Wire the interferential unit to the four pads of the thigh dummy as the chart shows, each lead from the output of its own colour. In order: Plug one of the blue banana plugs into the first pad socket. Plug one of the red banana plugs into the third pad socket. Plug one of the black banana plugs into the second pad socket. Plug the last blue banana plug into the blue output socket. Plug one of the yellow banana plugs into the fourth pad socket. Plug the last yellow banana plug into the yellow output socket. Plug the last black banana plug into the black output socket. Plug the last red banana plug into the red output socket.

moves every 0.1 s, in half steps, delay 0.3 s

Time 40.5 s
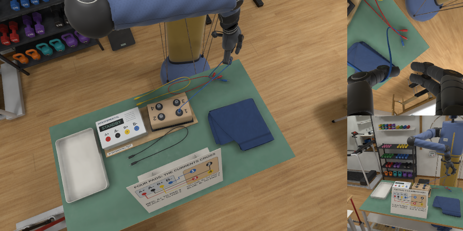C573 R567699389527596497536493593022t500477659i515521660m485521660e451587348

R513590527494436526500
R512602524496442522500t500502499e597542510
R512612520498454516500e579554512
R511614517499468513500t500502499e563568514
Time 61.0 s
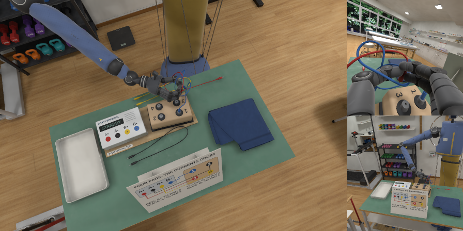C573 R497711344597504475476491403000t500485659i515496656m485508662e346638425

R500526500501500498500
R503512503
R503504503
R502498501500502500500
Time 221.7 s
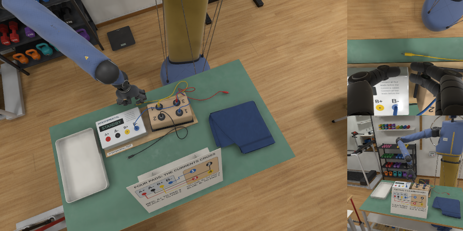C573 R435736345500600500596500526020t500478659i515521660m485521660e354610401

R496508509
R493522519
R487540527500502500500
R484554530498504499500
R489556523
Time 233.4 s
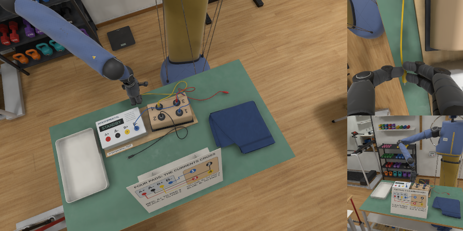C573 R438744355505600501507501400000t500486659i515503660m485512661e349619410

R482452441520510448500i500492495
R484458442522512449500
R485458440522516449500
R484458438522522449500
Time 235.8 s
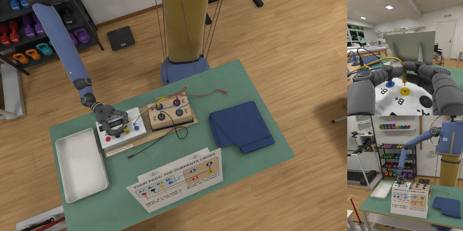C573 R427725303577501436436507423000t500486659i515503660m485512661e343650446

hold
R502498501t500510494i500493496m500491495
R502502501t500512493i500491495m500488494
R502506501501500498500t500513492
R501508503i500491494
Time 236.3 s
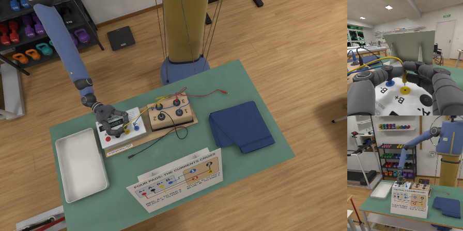C573 R427725303577501436436507423000t500486659i515503660m485512661e344651446

R501508503
R501508503
R502506501
R502504501
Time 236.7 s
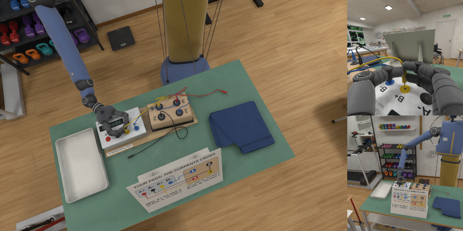C573 R427728303577501436436508423000t500486659i515503660m485512661e345653446

R502504501
R504506501
R504508501
R504510501t500515491i500489493m500487493
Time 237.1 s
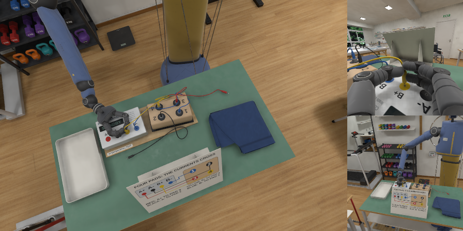C573 R427730302577501436436508423000t500486659i515503660m485512661e346654446

R503512503t500517489i500487492m500485492
R503512503t500518488i500487491m500484491
R503516503
R503518503
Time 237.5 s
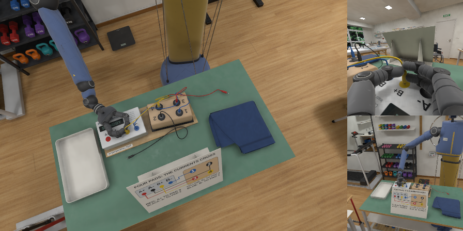C573 R427731302577501436436508423000t500486659i515503660m485512661e347655445

R504516501i500487491
R502498501
R501498503
hold
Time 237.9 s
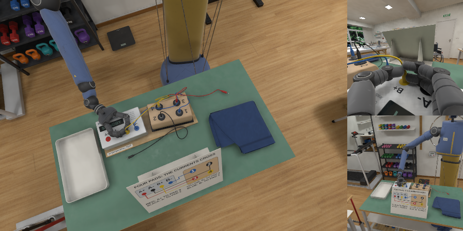C573 R427733302577502436436508423000t500486659i515503660m485512661e347656445

R503498503
hold
hold
R503502503
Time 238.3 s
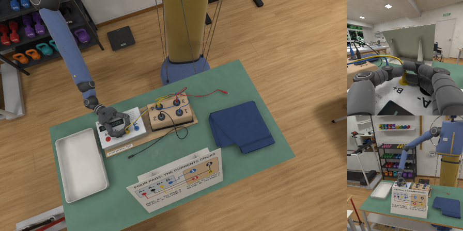C573 R427732302577502436436508423000t500486659i515503660m485512661e347656445

R503504503
hold
hold
R503498503
R503494503
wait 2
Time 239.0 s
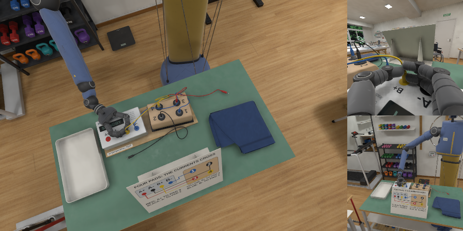C573 R427732302577502436436508423000t500486659i515503660m485512661e347656445

hold
Rt500516489i500489492m500486492
R504494501499500497500t500506495i500501497m500495496
Rt500496498i500512499m500505498
Rt500491500i500517501m500509500
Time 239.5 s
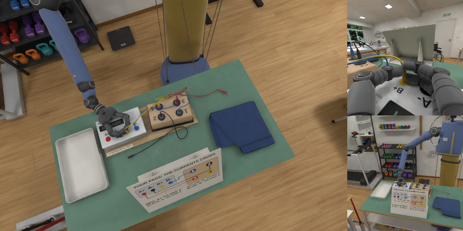C573 R427732302577502436436508423000t500486659i515503660m485512661e347656445

Rt500490500i500517501m500509500
Rt500494501i500509501m500506501
Rt500499500m500502500
hold
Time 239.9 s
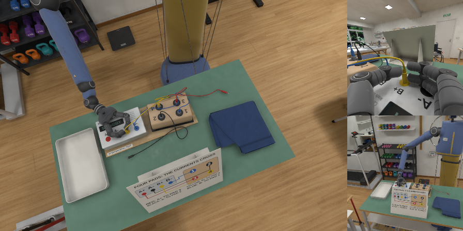C573 R427732302577501436436508423017t500479658i515518660m485519660e347656445

R501496503
Rm500499500
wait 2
R494492509
R486482514
R477466521
R476448523
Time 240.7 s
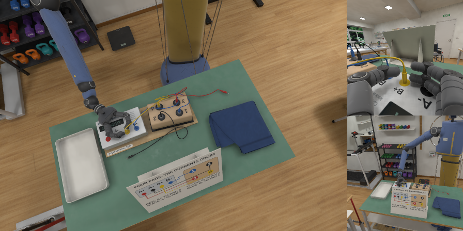C573 R427732303577501436436508423021t500478658i515521660m485521660e346656446

R483418506497498501500
R494396483492496503500
R500410457486490514500
R498436439480484522500
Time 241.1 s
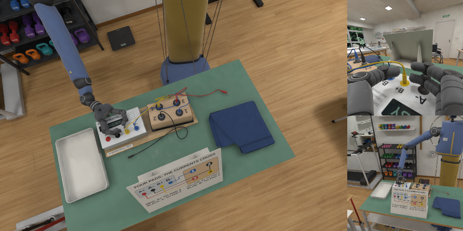C573 R422724306577501436436508423021t500478658i515521660m485521660e341648450

R496450428479482526500
R498462424481482531500e520484433
R498470422484482535500e526484424
R498472422485480537500e532484418
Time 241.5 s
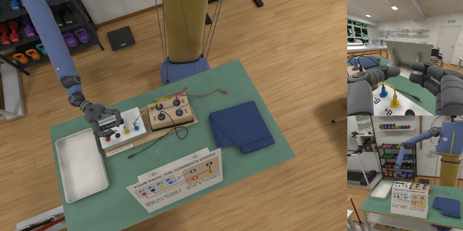C573 R422707296582503442443492418021t500478658i515521660m485520660e340640442

R500478425486482535500e539486412
R501484425486482535500e547478402
R503488426486482535500e554472395
R505490427485482537500e560464390
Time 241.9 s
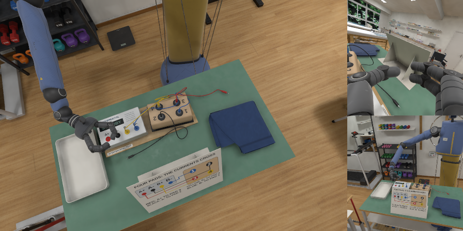C573 R420702277587518454461467414021t500478658i515521660m485520660e346637426

R507496434487484540500e561458393
R508498436487484544500e566452397
R510506446488484553500e564444403
R516516459489484562500
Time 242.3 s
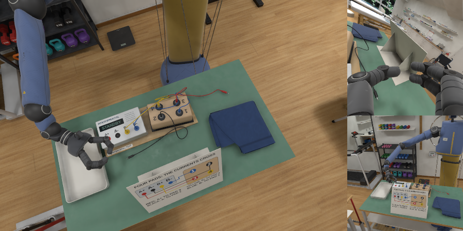C573 R421702261585536462483451415021t500478658i515521660m485520660e357631405

R519526484495486569500
R520538508501488569500
R521548530507490569500
R521558545513490570500
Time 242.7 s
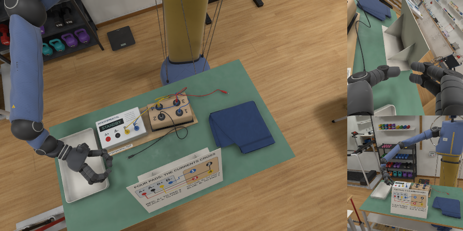C573 R422705252572560467510443419020t500478658i515521660m485520660e366618390

R524568553522490569500
R526576555528490565500e605476412
R524586548532496556500e628490411
R517592539529502546500e639514415
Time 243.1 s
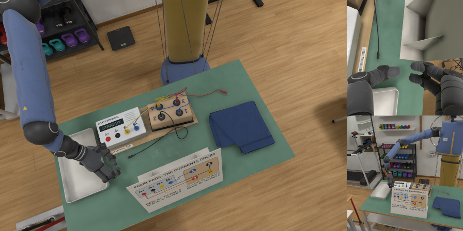C573 R426720260533592479544465417020t500478658i515521660m485520660e374610381

R511580526521504530500
R508558514509502514500
R501534509
hold
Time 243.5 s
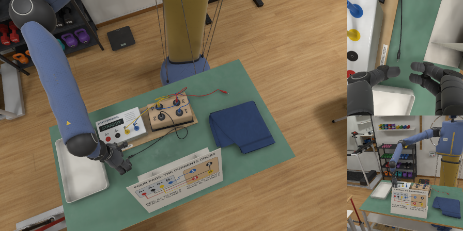C573 R428736268505600497551495414020t500478658i515521660m485520660e395610367

hold
hold
hold
hold
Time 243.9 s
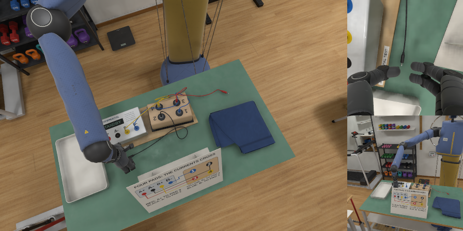C573 R428742268501600499551499414020t500478658i515521660m485520660e398613365

hold
hold
hold
hold
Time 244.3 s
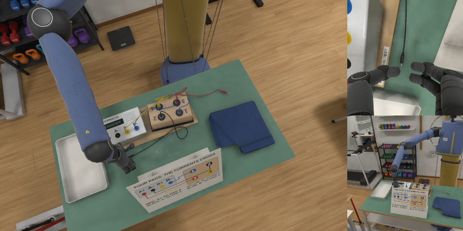C573 R429742268501600499551499414020t500478658i515521660m485520660e399613365

hold
hold
R500496504
hold
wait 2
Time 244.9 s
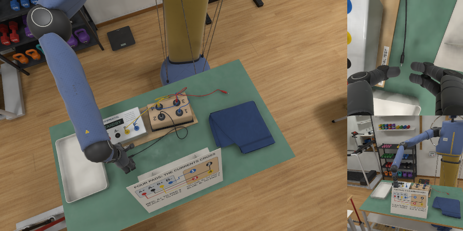C573 R429742268501600499551499414020t500478658i515521660m485520660e399613365

R510510506500504500500
R519530512500508500500
R524552516501512503500
R526562517501512503500
R522556511499510502500
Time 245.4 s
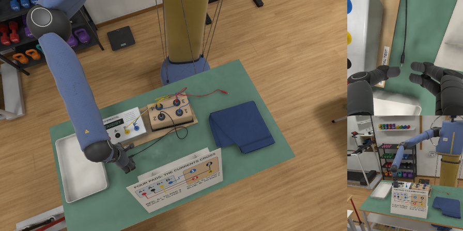C573 R430744269501600500549499413020t500478658i515521660m485520660e399615365

R509542506
R505522498
R507510494
R507506494
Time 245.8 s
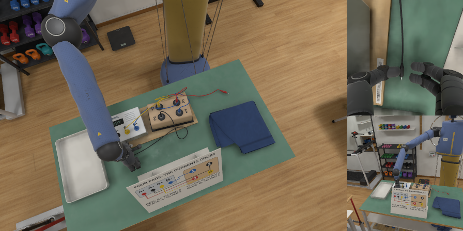C573 R434758271500600500542500409020t500478658i515521660m485520660e405623365

R503508499
hold
R501504503i500500501m500501501
hold
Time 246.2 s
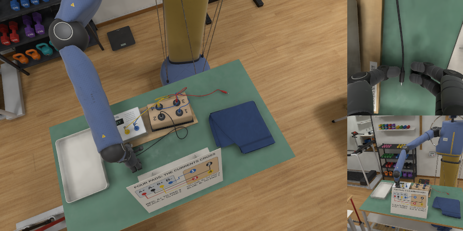C573 R434760270500600500542500409020t500478658i515521660m485520660e408625364

Rm500502501
Rt500500501
hold
hold
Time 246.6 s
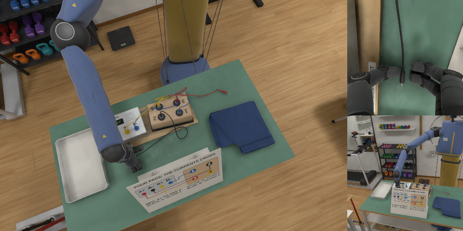C573 R434760269500600500542500409020t500478658i515520659m485520659e408625364

Rt500504501i500497501m500497501
Ri500496501m500496501
Rt500504501i500496501
Rt500503500i500495500m500495500
Rt500503500i500495500m500495500
Rt500503500
Rt500498501i500496501m500501501
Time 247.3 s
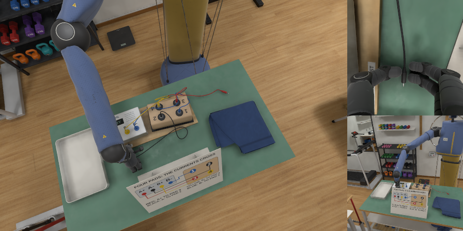C573 R434760269500600500542500409011t500482658i515516660m485516660e408625364

Ri500496501
Ri500496501
Ri500496501
Ri500496501
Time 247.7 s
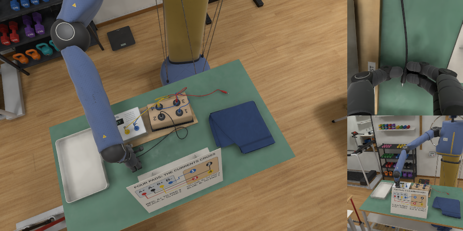C573 R434760269500600500542500409007t500483658i515511659m485513659e408625364

Ri500496501
Ri500496501
Ri500495501
Rt500504499i500498499m500498499
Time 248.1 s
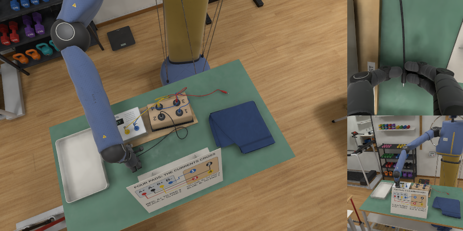C573 R434760269500600500542500409006t500482658i515507660m485514659e408625364

Rt500511495i500494496m500492497
Rt500517491i500490493m500487494
Rt500516491i500488493m500486494
R500500506t500515491
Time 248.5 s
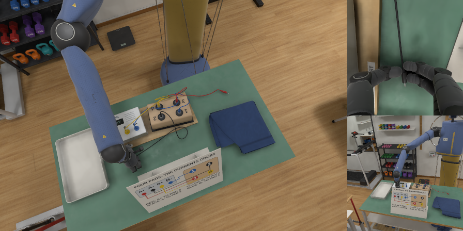C573 R434760269500600500542500409003t500484657i515505659m485514659e408625364

R500494506m500486494
R500488506i500488493
R502478505m500485493
R503466503t500513493i500490494m500487493e506484491
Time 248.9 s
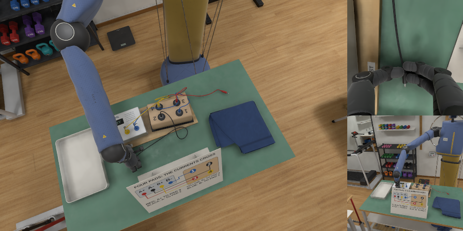C573 R434760269500600500542500409000t500486657i515504659m485513660e408625364

R503456503t500511494i500492495m500489494
R501454503
R501468503i500491495
hold
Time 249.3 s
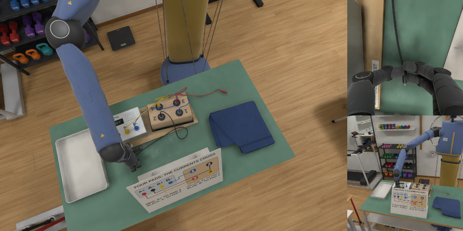C573 R434753270500600499542500409000t500486657i515504659m485513660e405621364

hold
hold
hold
R500476504
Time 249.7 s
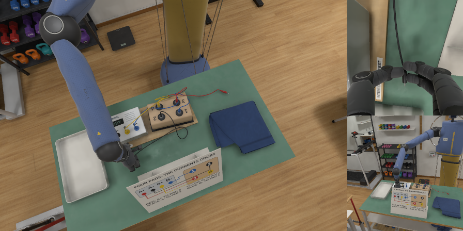C573 R434751269500600500542500409000t500486657i515504660m485513660e404619364

R500452504500502496500t500510495i500493495m500490495
R498422506496510483500i500493496
R494402509492518471500t500509496m500491496e408470543
R490394509489524457500t500510495m500490495e384478566
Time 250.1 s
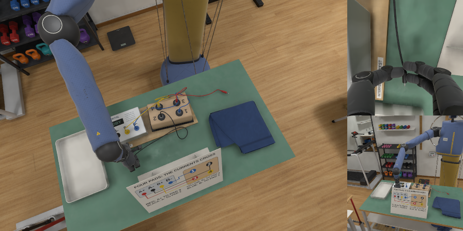C573 R434747270501600499542499409000t500486657i515504660m485513660e401617365

R493398508489528446500i500492495e386500578
R490402509491530441500t500508496i500493496m500491496e392510584
R492406510494528438500
R486418518497526437500t500509495m500490495
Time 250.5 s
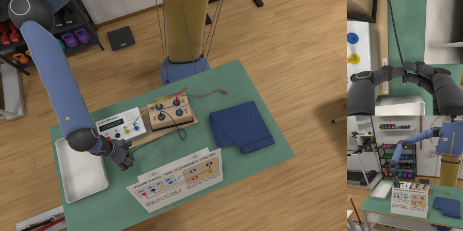C573 R434726271527596490524483404000t500486658i515504660m485513661e377612379

R480430529498526435500
R471450540500522440500t500510495i500492495e429534594
R466466549500518444500
R468478550502514447500
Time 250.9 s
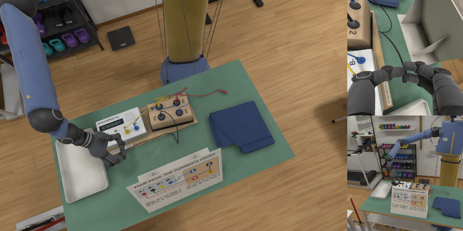C573 R431707275565573476491476403000t500486658i515504660m485513661e357616399

R466494553505512450500
R467500551505510455500
R466504549504508457500e481540559
R470512544503508458500e488538547
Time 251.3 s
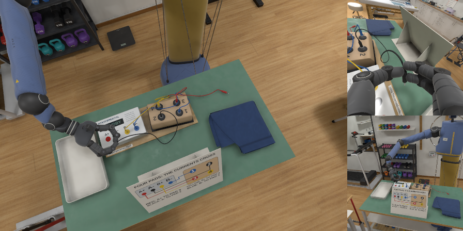C573 R425703284581550471476483404000t500486658i515504660m485513661e346623418

R476520540503506460500
R479524537505504461500
R481536533505504459500
R483560528505504459500
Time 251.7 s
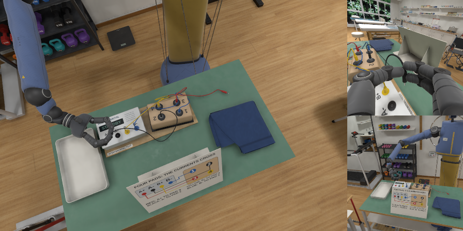C573 R419705292591527467468494405000t500486658i515504660m485513661e342630429

R489576522504502467500
R497570514501502481500
R502552505
R505536504t500509495
